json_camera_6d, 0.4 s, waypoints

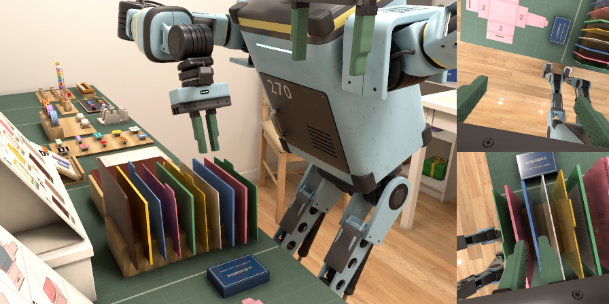R -40 -11 863, 17 98 8, -87 19 -46, 16. L 135 -129 593, 1 92 38, -49 -33 81, 110. Base. Camera 506, 0 -93 -38
{"right": {"position": [-0.040, -0.011, 0.863], "rotation": [0.465, -0.004, -0.885, -0.870, 0.186, -0.458], "gripper": 0.016}, "left": {"position": [0.135, -0.129, 0.593], "rotation": [-0.874, 0.189, -0.448, -0.486, -0.330, 0.809], "gripper": 0.110}, "base": [0.000, 0.000, 0.000]}

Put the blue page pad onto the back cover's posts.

{"right": {"position": [-0.041, 0.041, 0.884], "rotation": [0.458, -0.010, -0.889, -0.873, 0.183, -0.451], "gripper": 0.016}, "left": {"position": [0.135, -0.129, 0.593], "rotation": [-0.874, 0.189, -0.448, -0.487, -0.330, 0.809], "gripper": 0.110}, "base": [0.000, 0.000, 0.000]}
